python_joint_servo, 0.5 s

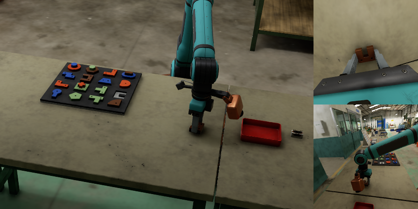R joints -3 15 93 0 72 -70, 799 40 24, -1 0 -100, -96 29 1, 49. Camera 2238 -70 1040, -84 -2 -55, -7 100 6
arm.servo_j([-0.055, 0.270, 1.620, -0.002, 1.254, -1.221])
arm.gripper.move(0.049)

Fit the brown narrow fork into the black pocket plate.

arm.servo_j([0.003, 0.212, 1.608, -0.001, 1.320, -0.864])
arm.gripper.move(0.039)
